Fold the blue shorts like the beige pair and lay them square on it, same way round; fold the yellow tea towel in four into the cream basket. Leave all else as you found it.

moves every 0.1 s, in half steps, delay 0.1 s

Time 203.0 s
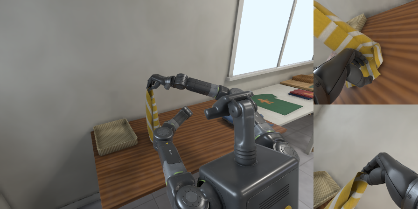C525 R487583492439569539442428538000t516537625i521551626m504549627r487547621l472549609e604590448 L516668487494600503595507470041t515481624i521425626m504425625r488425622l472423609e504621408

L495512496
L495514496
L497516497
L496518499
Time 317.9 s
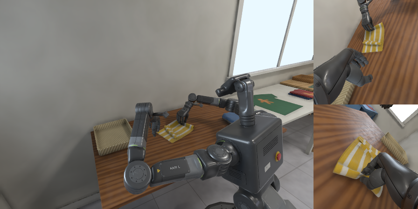C525 R547672523491599492424488436000t516530623i521545624m504545624r487547621l472549609e641635522 L495635445500600500470500405034t515478624i521429625m504429625r487428622l473426609e479619353

R499470496
R496468493502500499500
R494470492e490478499
R492470490502500499500
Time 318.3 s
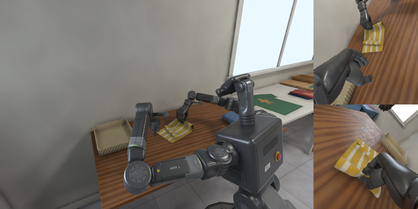C525 R547667523493600493425490435000t516531623i521546624m504545624r487547621l472549609e639632522 L495635445500600500470500405034t515478624i521429625m504429625r487428622l473426609e479619353

R492470490
R492470490501500498500
R490468491501500498500
R489470489
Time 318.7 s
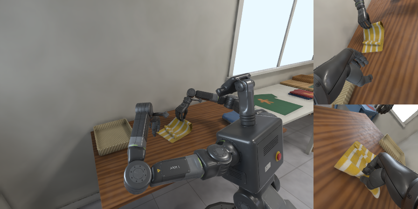C525 R545661521494600494424492435000t516531623i521546624m504545624r487547621l472549609e637628522 L495635445500600500470500405034t515478624i521429625m504429625r487428622l473426609e479619353

R489472489502500499500
R492476490
R496482493
R499490496
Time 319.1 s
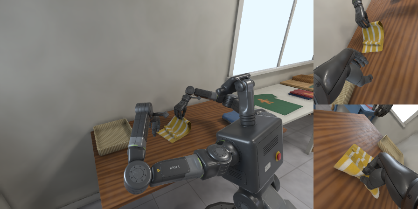C525 R542656519495600495424493435000t516531623i521546624m504545624r487547621l472549609e634625521 L495635445500600500470500405034t515478624i521429625m504429625r487428622l473426609e479619353

hold
hold
R499492496
R497486495
R492478492500502500500
